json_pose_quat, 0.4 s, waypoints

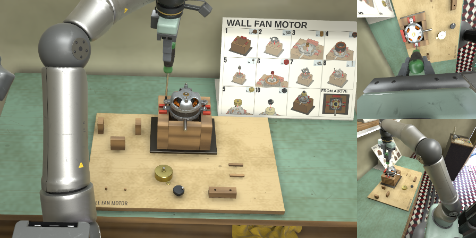R 565 -184 320, 6 1 -100, -99 13 -5, 32. Base. Camera -701 -164 1191, 76 -3 -65, -1 -100 4
{"arm": {"position": [0.565, -0.184, 0.320], "rotation": [0.023, -0.660, 0.750, -0.016], "gripper": 0.032}, "base": [0.000, 0.000, 0.000]}

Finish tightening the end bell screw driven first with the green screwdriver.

{"arm": {"position": [0.564, -0.184, 0.332], "rotation": [0.018, -0.798, 0.603, -0.021], "gripper": 0.022}}
